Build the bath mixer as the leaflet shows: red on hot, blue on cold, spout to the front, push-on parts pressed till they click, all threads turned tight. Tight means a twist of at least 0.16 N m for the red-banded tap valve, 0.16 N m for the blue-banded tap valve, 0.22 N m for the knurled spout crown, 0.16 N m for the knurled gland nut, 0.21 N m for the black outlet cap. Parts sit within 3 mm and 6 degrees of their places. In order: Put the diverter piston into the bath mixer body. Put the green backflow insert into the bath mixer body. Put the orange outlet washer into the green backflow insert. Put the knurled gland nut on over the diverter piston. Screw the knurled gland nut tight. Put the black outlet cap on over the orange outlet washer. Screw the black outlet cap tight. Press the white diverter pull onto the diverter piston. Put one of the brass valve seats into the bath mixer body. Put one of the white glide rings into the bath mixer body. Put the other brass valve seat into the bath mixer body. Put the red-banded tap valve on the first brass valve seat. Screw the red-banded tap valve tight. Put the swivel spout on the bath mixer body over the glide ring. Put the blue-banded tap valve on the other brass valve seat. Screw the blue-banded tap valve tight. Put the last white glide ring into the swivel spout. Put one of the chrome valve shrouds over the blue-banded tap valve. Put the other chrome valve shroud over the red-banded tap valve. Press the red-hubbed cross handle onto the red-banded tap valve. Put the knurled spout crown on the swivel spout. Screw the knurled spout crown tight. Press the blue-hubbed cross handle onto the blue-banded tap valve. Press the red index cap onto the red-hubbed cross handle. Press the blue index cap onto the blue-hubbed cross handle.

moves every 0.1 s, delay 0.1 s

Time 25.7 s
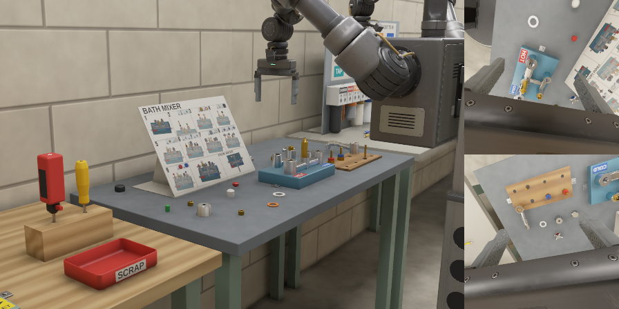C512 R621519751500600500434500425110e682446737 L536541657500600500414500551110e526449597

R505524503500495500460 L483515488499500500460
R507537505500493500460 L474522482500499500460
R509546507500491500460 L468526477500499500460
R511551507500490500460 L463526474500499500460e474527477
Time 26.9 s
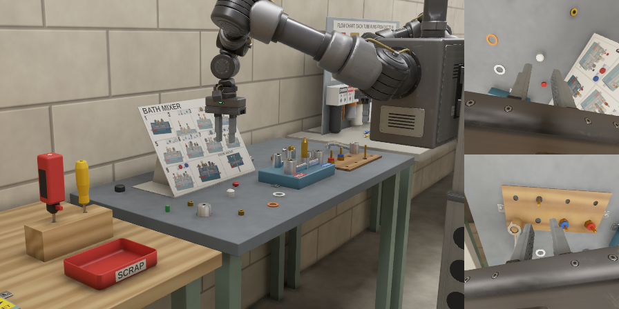C512 R633575758500600500465500406026e689483759 L495568630500600500412500548032e504476573

R503527501500496501500 L461520472499499500500e492525483
R500513500 L462520473
L461521473500499501500e495521489
L461523473500498501500e495524490
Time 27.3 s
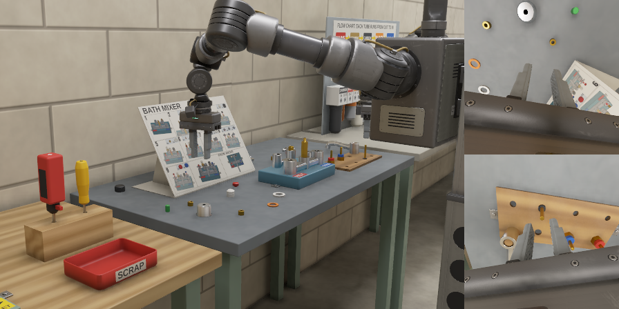C512 R634588759500600500472500404026e689493761 L478578618501600499412501547032e500486566

L463525474e495524494
L466528476500499501500e495526497
L471531480500499501500e495528502
L482529488e496526504
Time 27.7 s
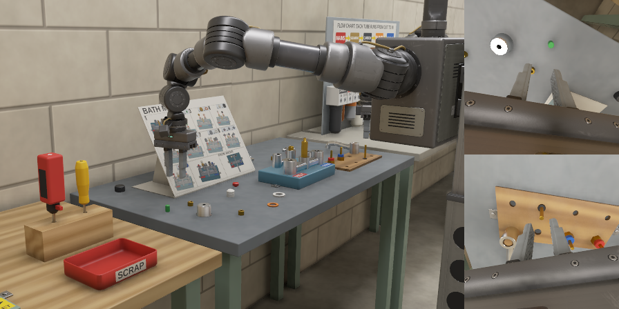C512 R634588759500600500472500404026e689493761 L462589607501600499411501545032e498497563

L492522496e498519501
L498512500e499511499
hold
hold
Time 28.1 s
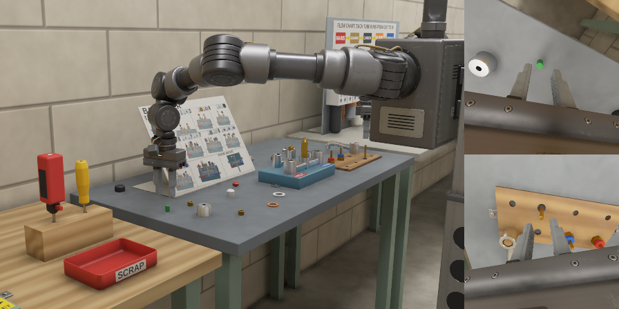C512 R634588759500600500472500404026e689493761 L456599603500600499411500545032e497505564

hold
hold
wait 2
R500498500
hold
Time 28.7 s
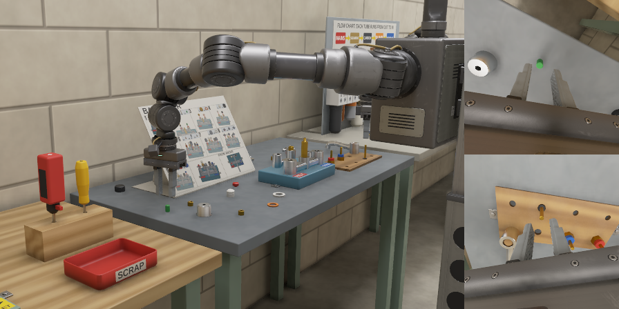C512 R634588759500600500472500404026e689493761 L456599603500600500411500545032e497505564

hold
hold
R500509499e498510502
R500520499e497519504
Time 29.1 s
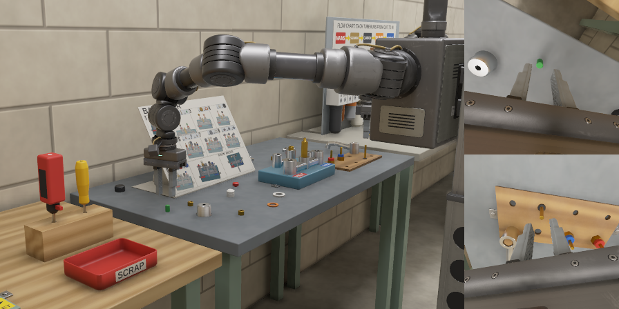C512 R634589759500600500472500404026e689494762 L456599603500600499411500545032e497505564

R501525500e497521504
R501523500e498517503
R500515500e499513502
R500507499e500510501
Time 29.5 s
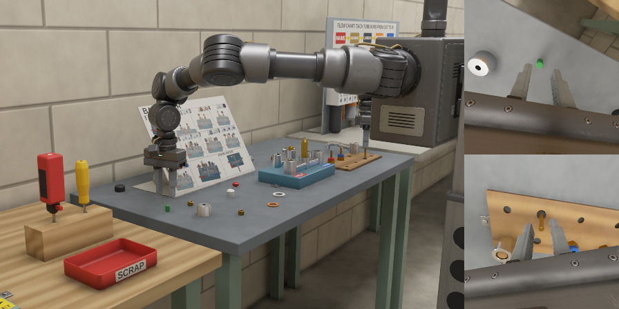C512 R634598759500600500472500404026e688500763 L456599604500600499411500545032e497505564

Re500506500
hold
hold
R500499500500500500474
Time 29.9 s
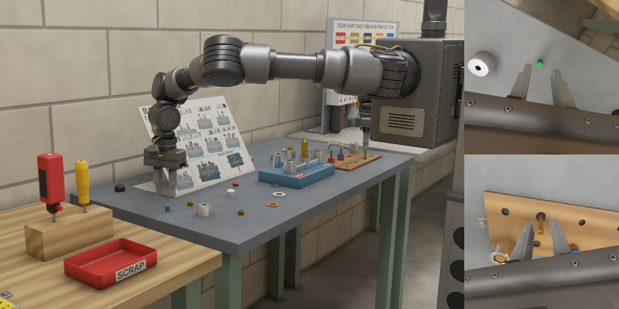C512 R634600759500600500472500404026e688503763 L456599604500600499411500545032e497505564

hold
hold
hold
hold
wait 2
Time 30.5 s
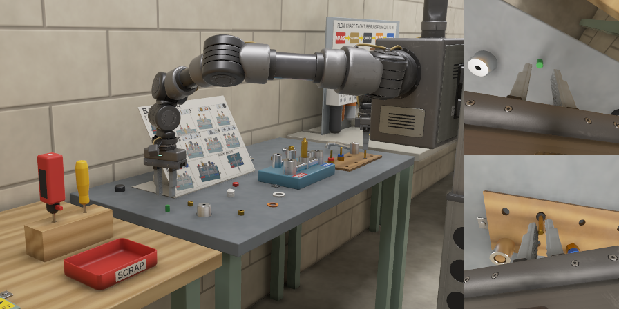C512 R634600759500600500472500404008e688503763 L456599603500600499411500545032e497505564

hold
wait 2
R499488499
R496478497
R483473487
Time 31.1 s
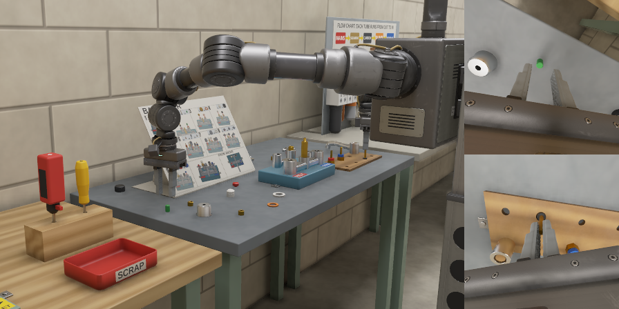C512 R634598759500600500472500404006e688502763 L456599604500600499411500545032e497505564

R470474478
R461477472
R458481470e453484496
R457483469e451483493
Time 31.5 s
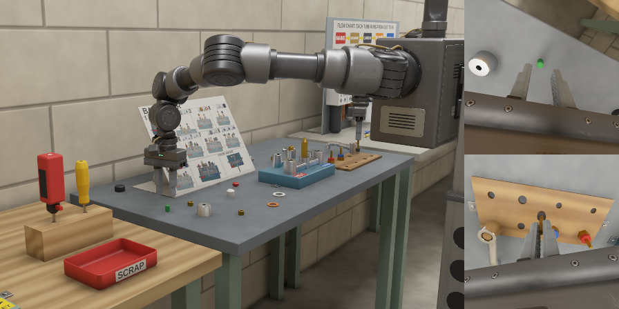C512 R623587751500600500472500404006e678496763 L457599603500600499411500545032e497505564

R457485469e450486490
R457486468e450489487
R457487468e451490484
R457489468e452491481
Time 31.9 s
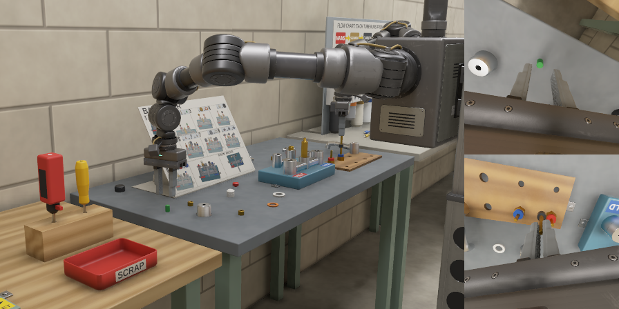C512 R603581737500600500472500404006e655490759 L457599603500600499411500545032e497505564

R456489468e452483475
R456490468e454483472
R456490468e456490471
R457490468e459496471
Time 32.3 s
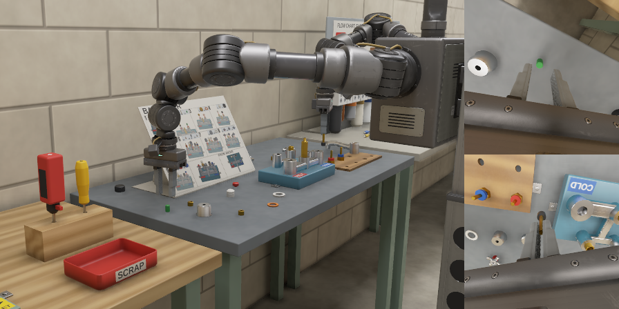C512 R584577724500600500472500404006e634484749 L456599604500600499411500545032e497505564

R457491468e460497469
R457493468
R455493467
R456494468
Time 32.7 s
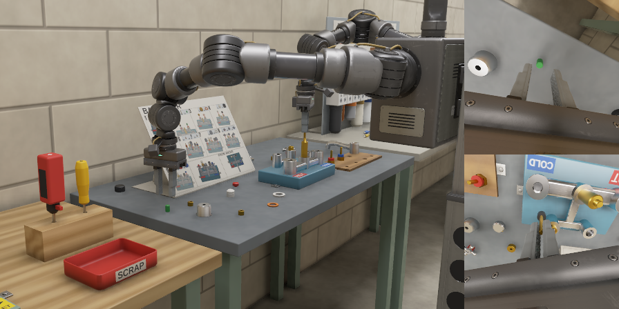C512 R562573708501600500472500404006e612483732 L456599604500600499411500545032e497505564

R457496468
R462499472
R470503478e477505466
R483508488
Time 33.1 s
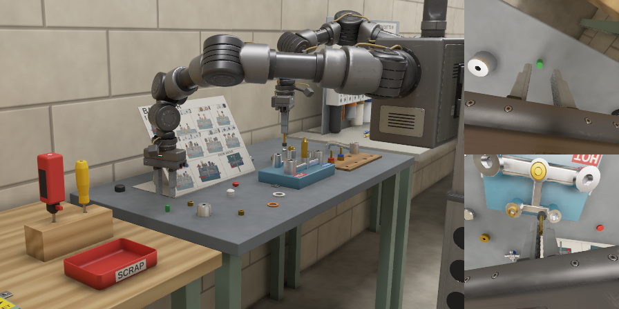C512 R546572697501600500472500404006e601485719 L456600603500600499411500545032e497505564

R494511497
R500507501
R501502501
R501499500
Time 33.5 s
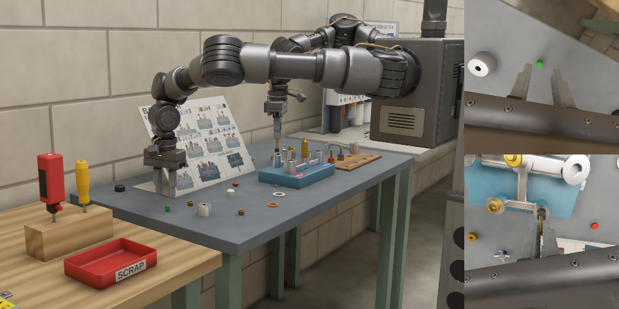C512 R541576694500600500472500404006e597487714 L456599604500600499411500545032e497505564

hold
hold
hold
R501499501
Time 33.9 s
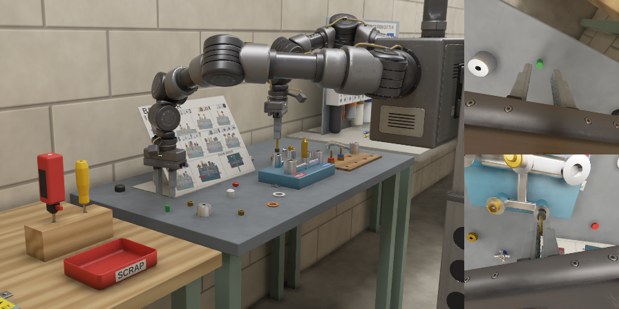C512 R541576694500600500472500404006e597487714 L456599603500600500411500545032e497505564

hold
R501499500
hold
hold
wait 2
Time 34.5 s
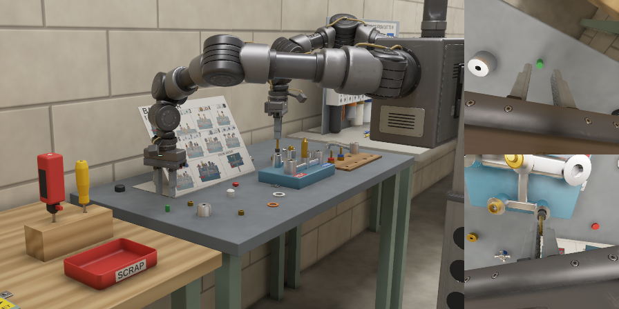C512 R542577694500600500472500404006e597487714 L456599603500600499411500545032e497505564

R500500499
R499502499
R499504500
R500504500
R501503500
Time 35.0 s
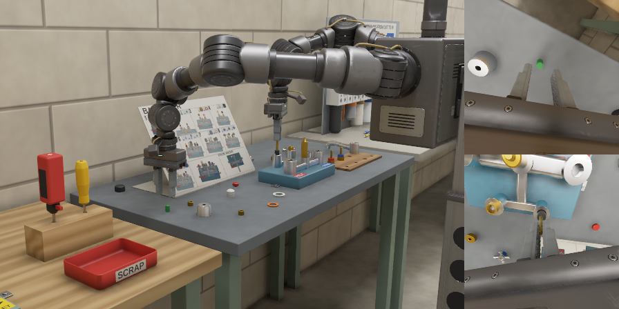C512 R541578694500600500472500404006e596488714 L456599603500600499411500545032e497505564

R501502500
R500502500
R500502500
hold
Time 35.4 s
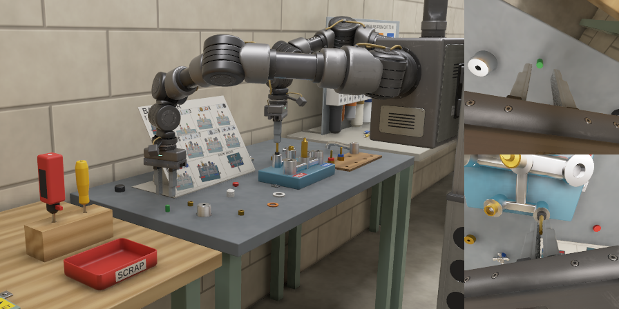C512 R541580694500600500472500404006e596490714 L456599603500600499411500545032e497505564

hold
hold
R500505500
R500511500
R500510500
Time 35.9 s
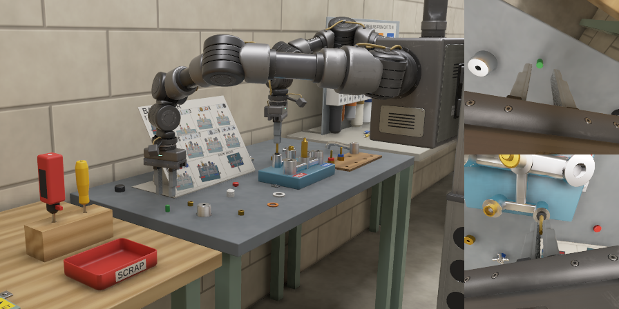C512 R541582694500600500472500404006e596492714 L456599603500600499411500545032e497505564

R500505500
hold
R501499500500500500515
hold
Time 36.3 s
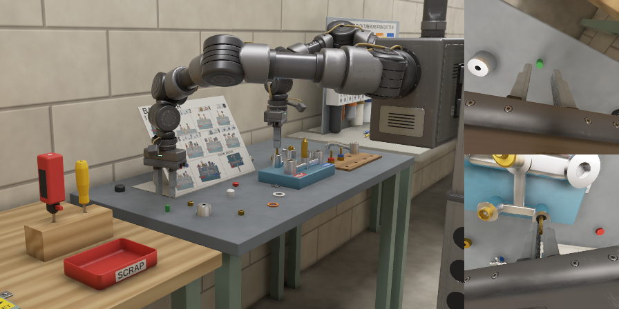C512 R541584694500600500472500404006e595493714 L456599603500600499411500545032e497505564

hold
hold
R500499500
hold
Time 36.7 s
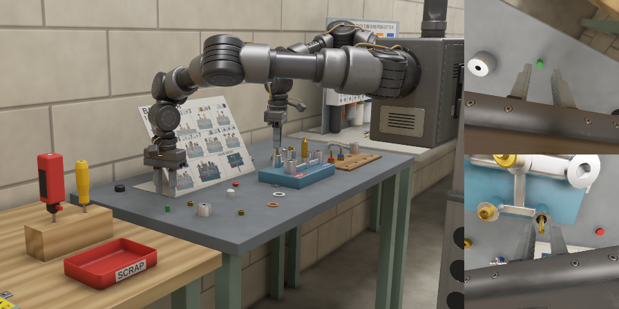C512 R541584694500600500472500404021e595493714 L456599603500600499411500545032e497505564

hold
L502509500
L504519501
L503519501
L501513500
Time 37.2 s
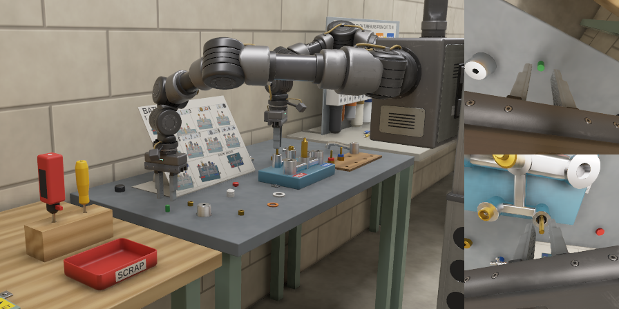C512 R541584694500600500472500404021e595493714 L457605604500600499411500545032e496509565

L500507500
L500503500
hold
hold
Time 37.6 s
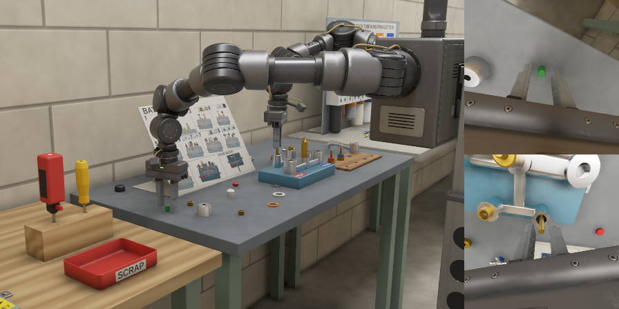C512 R541584694500600500472500404021e595493714 L457608604500600499411500545032e496510565

L500499500500500500476
hold
hold
hold
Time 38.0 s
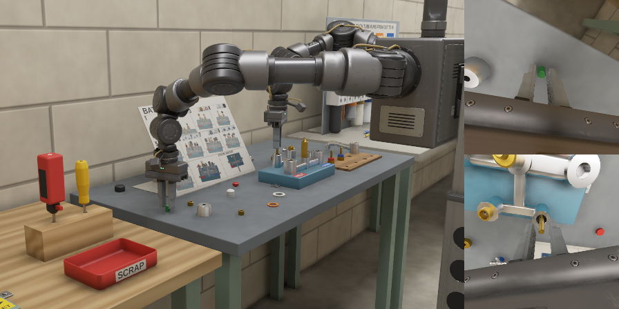C512 R541584694500600500472500404021e595493714 L457608604500600499411500545012e496510565

hold
hold
L500499500500500500495
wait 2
R500489500 L504490504
R502479503500499500525 L508480509
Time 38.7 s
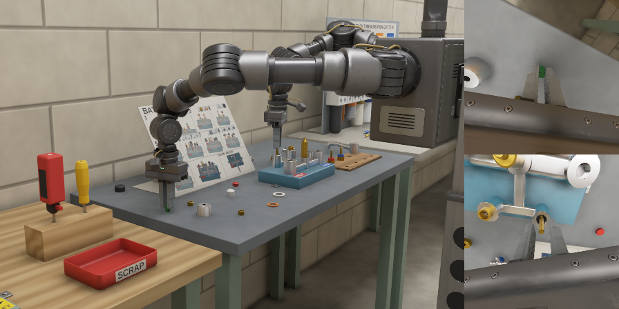C512 R541584694500600500472500404021e595493714 L457608604500600499411500545011e496510565

R511478515500493500500 L517475520
R521484528500486500500e520481524 L526475532
R526491537500483500500e525482529 L530478540
R527495539500483500500 L531482543
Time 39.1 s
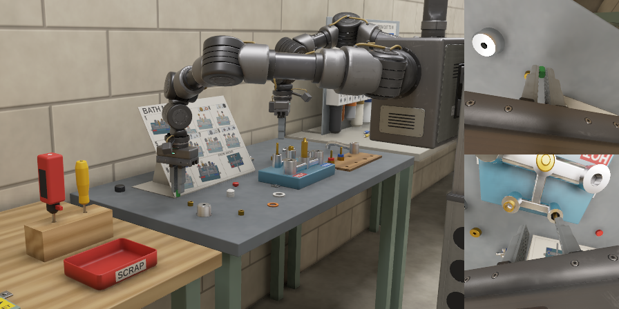C512 R549576704500600500489500401046e603484723 L468597616500600500411500545011e497504568

R526497539500483500500 L530485543
R526498538500482500500 L529486542e501492528
R527499538500482500500 L529486543e503490533
R527499537500483500500 L529487544e505487536
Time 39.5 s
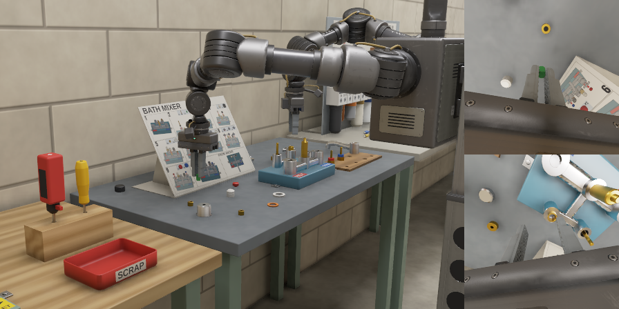C512 R559576718500600500512500401046e613482733 L479592632500600499411500545011e497502577

R527500538500483499500 L529488545e507486538
R526500538500482499500 L529488545e508490538
R526501538500483500500 L529490543e510493539
R526501537500483500500e529503521 L529490543
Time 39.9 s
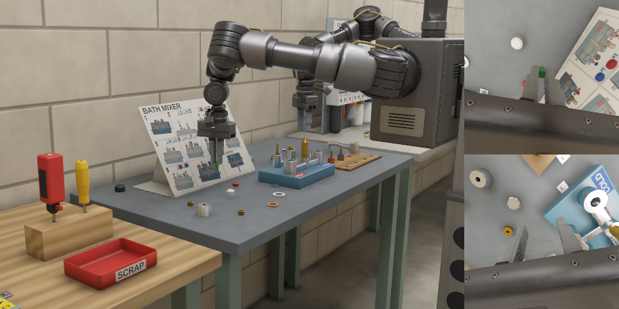C512 R571576734500600500538500407046e625479742 L492587651500600499411500545011e500497593

R527501538500482500500e529508521 L530490544
R527502538500482500500e528511520 L531490544e517493540
R526503538501483500500e527508517 L532491543e521489541
R526503538501483500500e526509515 L532491542e523490541
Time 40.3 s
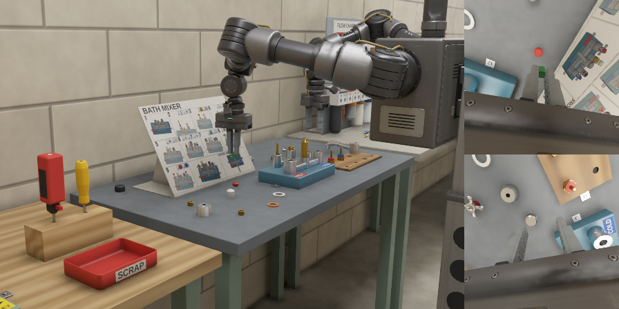C512 R584578753500600500563500423046e641483752 L508583673500600499411500545011e509492615

R526503537500482500500e525510514 L534491540
R526505537500482500500e524509512 L535491540
R526506537501483500500e522512511 L536492539
R525508535501483499500e519512509 L539494537
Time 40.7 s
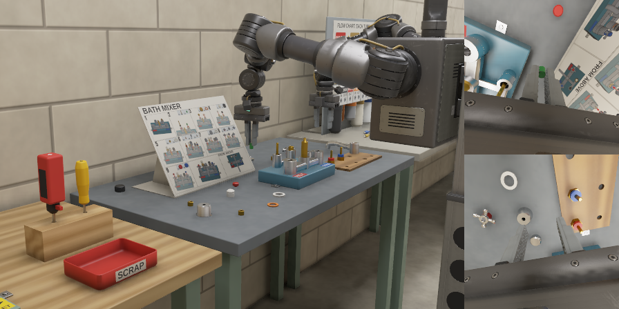C512 R594580767500600500579500439046e649486756 L521580688500600499411500545011e518491628

R520510528500486500500 L541494535e532495532
R514510519500490500500 L542494532e534494531
R507505509501494500500e504507503 L543494529e533498528
L544496527e533502526
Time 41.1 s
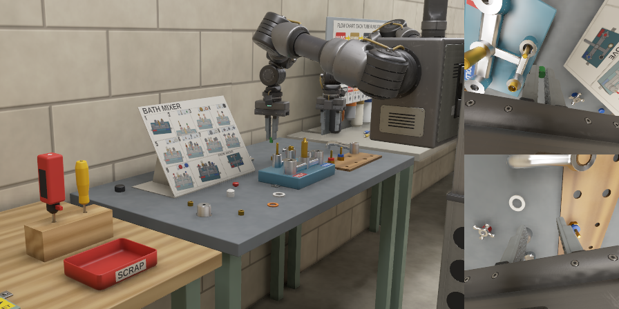C512 R602584778500600500589500455046e656490759 L539578702500600499411500545011e532490642

R499499500500500500500 L539500522e529504521
L532503517
L518508509
R500498499 L506511503
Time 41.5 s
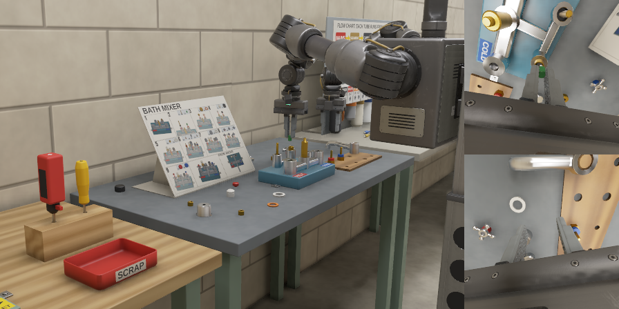C512 R602584778500600500590500456046e656492760 L556580711500600499411500545011e546492653

L500507499
hold
hold
L500499500
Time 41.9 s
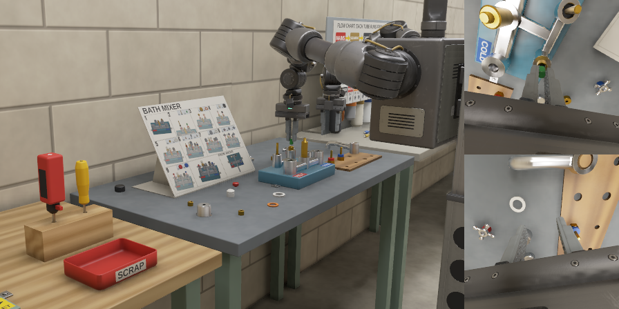C512 R602584778500600500590500456046e656491760 L556582711500600500411500545011e546494653

hold
L499500501
L499501501
L500503500
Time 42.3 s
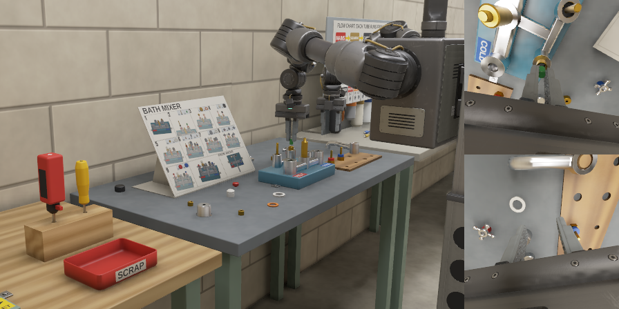C512 R602584778500600500590500456046e656491760 L555582711500600499411500545011e546494653

L500504500
L500503500
L499502500
L499503499
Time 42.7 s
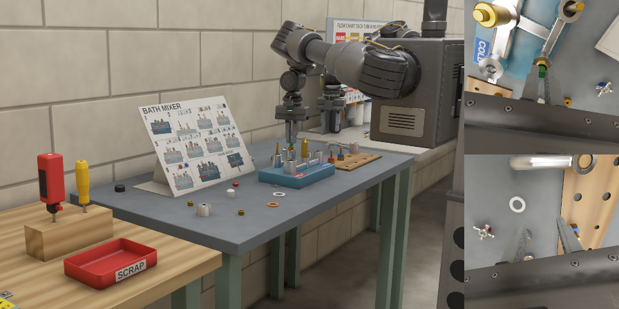C512 R602584778500600500590500456046e656491760 L556584711500600499411500545011e546495653

L500504500
L500504500
L500503500
hold
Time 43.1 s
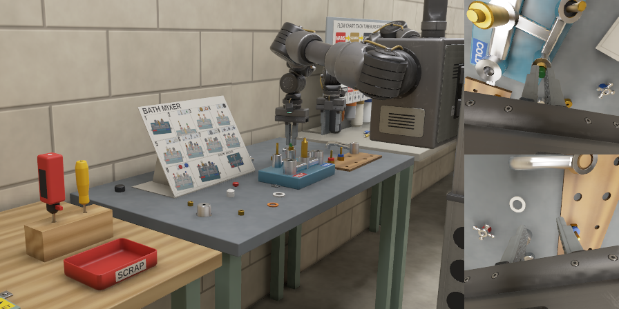C512 R602584778500600500590500456046e656491760 L555586711500600499411500545011e546497654

L500500500
hold
hold
L500498500500500500515
hold
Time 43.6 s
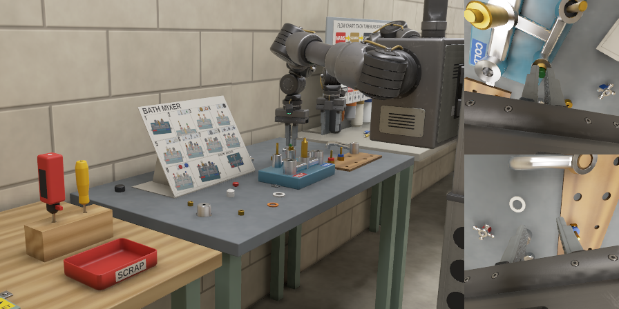C512 R602584778500600500590500456046e656491760 L555587711500600499411500545011e546497654

hold
hold
hold
hold
L500499498500500500525
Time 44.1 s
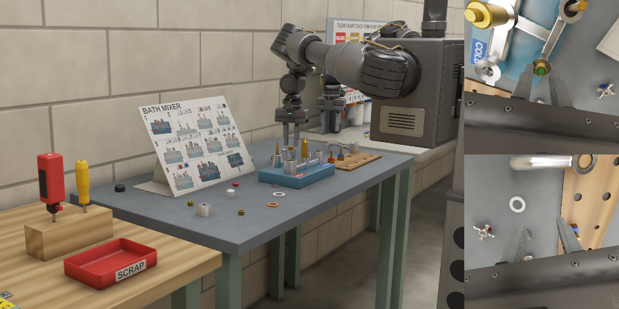C512 R602584778500600500590500456046e656491760 L555586711500600499411500545026e546497654

L496494492
L489490484
L481492471
L475496459e459491467
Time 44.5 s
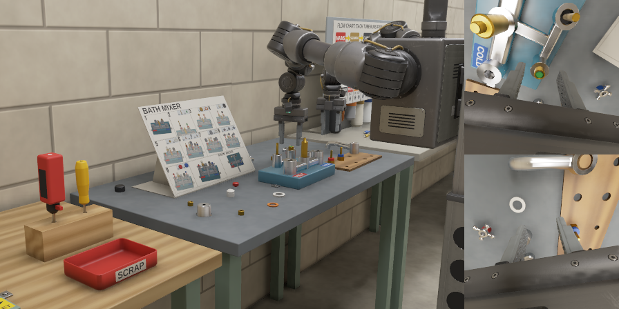C512 R602584778500600500590500456046e656491760 L553584708500600499411500545051e542495651

L473499453e458491462
L475501451e460494459
L478503450e464498459
L481504449e467499458
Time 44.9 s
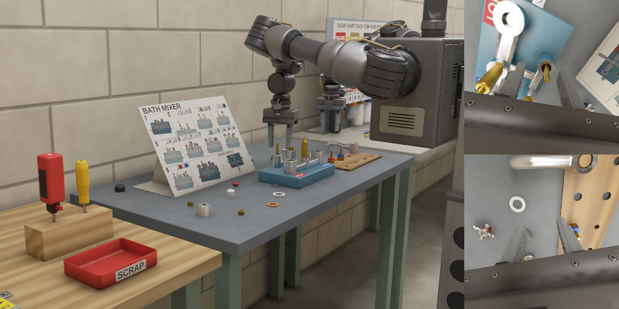C512 R602584778500600500590500456046e656491760 L542584689500600500411500545051e524492635

L483505449e471500458
L485506448e473501456
L488507447e477504458
L491507447e480503458
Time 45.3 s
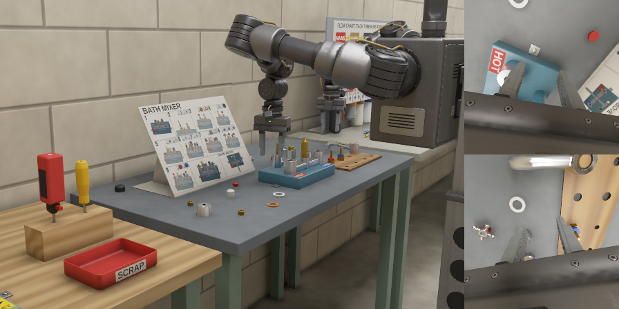C512 R602584778500600500590500456046e656491760 L533587664500600500411500545051e508492612

L494508446e483504458
L496509447e484506456
L499510447e486508456
L501512447e489510458
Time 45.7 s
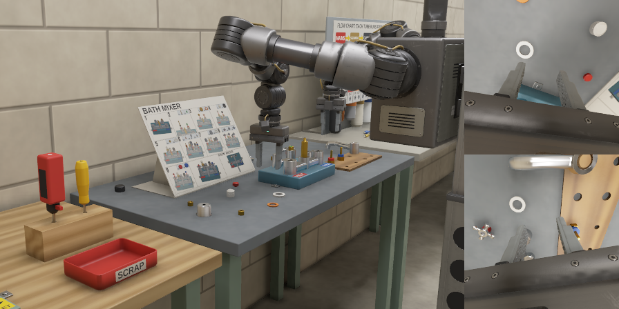C512 R602584778500600500590500456046e656491760 L530591641500600500411500545051e500495593

L503515448e491513460
L505518454e493515465
L504520468
L502519484
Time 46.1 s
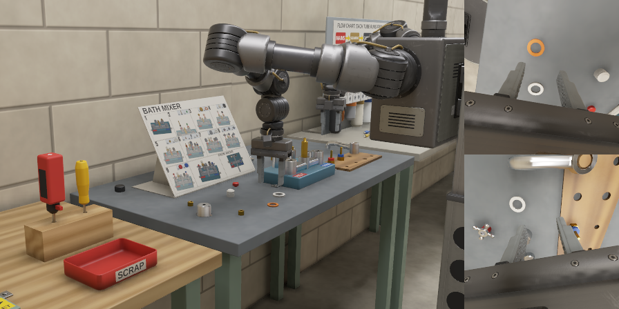C512 R602584778500600500590500456046e656491760 L531598622500600500411500545051e498499580

L501511495
hold
L500499500
hold
